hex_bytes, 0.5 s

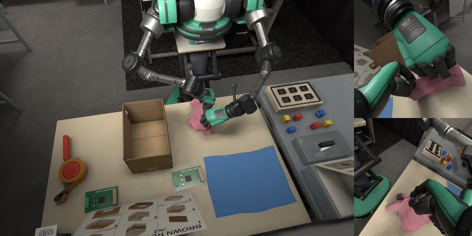R 126 793 567, -16 97 17, 98 12 18, 0, tips 16 44 123, 22 58 126, 4 57 126, -13 52 123, -28 52 109. L 147 815 474, -15 97 18, 97 12 19, 0, tips 14 -48 120, 18 -59 126, 4 -57 125, -13 -52 122, -27 -54 110. Base. Camera 1711, 0 86 51, 100 0 0

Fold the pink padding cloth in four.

80D97F8E7965727829FFF80080080080080080080080080080080080080080080081397689795E71482EFFF800800800800800800800800800800800800800800800800800800
